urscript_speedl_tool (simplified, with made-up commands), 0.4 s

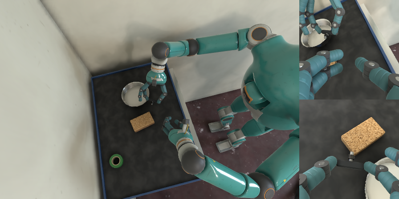R -47 778 364, -18 79 -59, -98 -10 16, 55, tips 0 -27 148, 12 60 146, -12 30 148. L 38 731 234, -19 63 75, 94 34 -4, 17, tips 0 18 145, 12 -17 146, -12 -17 146. Camera 888, -8 90 42, 100 8 0

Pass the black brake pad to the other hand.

right: speedl(in_tool([0.041, -0.072, 0.004, 0.40, 0.07, -0.54]), a=5)
right: rq_move(173)
right: set_thumb([0.000, 0.000, 0.000])
right: set_index([0.000, 0.000, 0.000])
right: set_middle([0.000, 0.000, 0.000])
left: speedl(in_tool([0.011, -0.044, 0.099, -0.09, 0.03, 0.17]), a=5)
left: rq_move(219)
left: set_thumb([0.000, 0.000, 0.000])
left: set_index([0.000, 0.000, 0.000])
left: set_middle([0.000, 0.000, 0.000])
